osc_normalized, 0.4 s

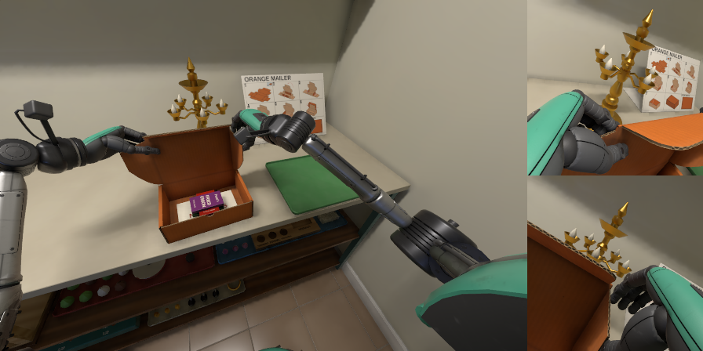R 613 -131 1015, 50 24 -83, 84 11 53, 44, tips 14 17 124, 21 76 125, 4 76 125, -12 77 121, -28 79 109. L 621 93 1011, -1 -87 -50, -99 7 -11, 0, tips 16 -39 125, 21 -55 126, 4 -51 126, -13 -48 122, -27 -49 109. Base. Head -19 33. Camera 146 -29 1288, 70 -28 -65, -33 -94 5

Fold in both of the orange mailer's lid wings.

[0.056, -0.006, 0.002, 0.041, -0.087, -0.052, 0.10, 0.008, 0.005, -0.001, 0.000, 0.000, 0.000, 0.000, 0.000, 0.000, 0.000, 0.000, 0.000, 0.000, 0.000, 0.000, -0.009, 0.065, 0.019, 0.018, -0.013, 0.020, 0.84, -0.002, 0.049, 0.003, 0.001, -0.046, 0.001, -0.001, -0.053, 0.002, -0.001, -0.056, 0.001, 0.001, -0.052, 0.000, 0.000, -0.001, -0.001, 0.000, 0.000]
